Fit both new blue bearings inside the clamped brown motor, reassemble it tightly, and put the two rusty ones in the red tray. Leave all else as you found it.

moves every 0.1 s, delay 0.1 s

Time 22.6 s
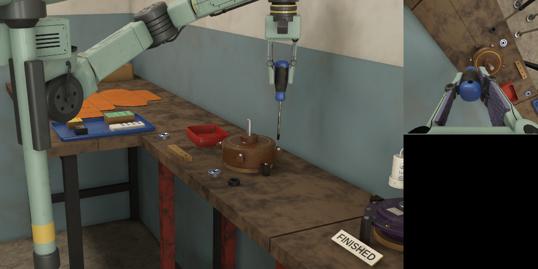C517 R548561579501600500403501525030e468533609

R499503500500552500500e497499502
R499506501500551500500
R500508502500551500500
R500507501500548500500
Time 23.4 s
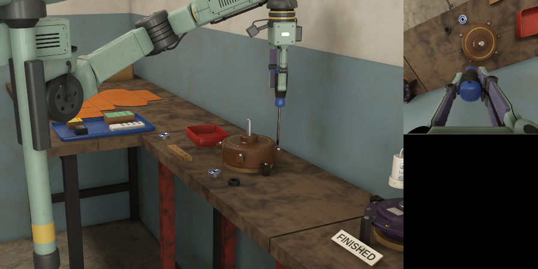C517 R547565579501600499492501600030e469538611

hold
hold
R501501500
R501501499500500499500
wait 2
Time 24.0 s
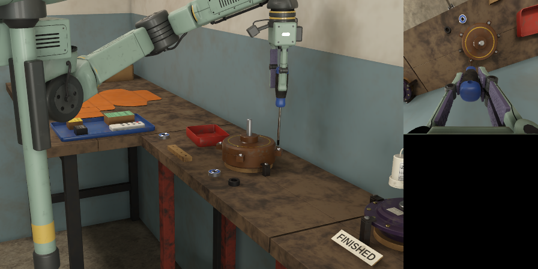C517 R548565579502600499492501600030e469538611

hold
R500502500e498498501
R501504500e496496501
R501505501e495494501
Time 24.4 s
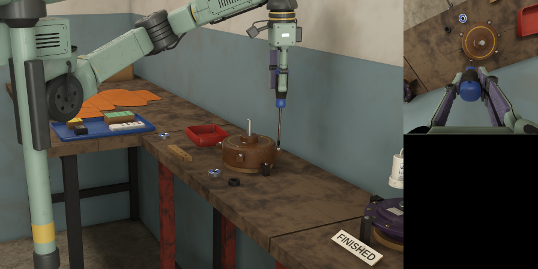C517 R547566579502600499492501600030e468537611

R500505500500496500500e496495501
R500504499500477500500e496494500
R501503499500456500500e497491498
R501502500500445500500
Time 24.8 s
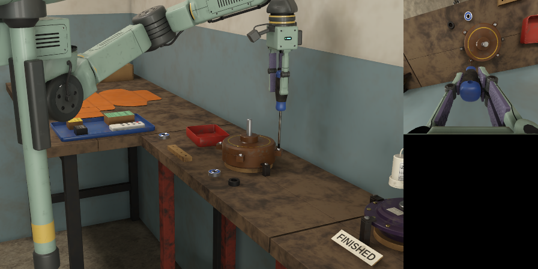C517 R548567579502600499469501595030e467535612

R501501500500444500500
R501501500500444500500e499495498
R501501500500443500500
R501501500500443500500
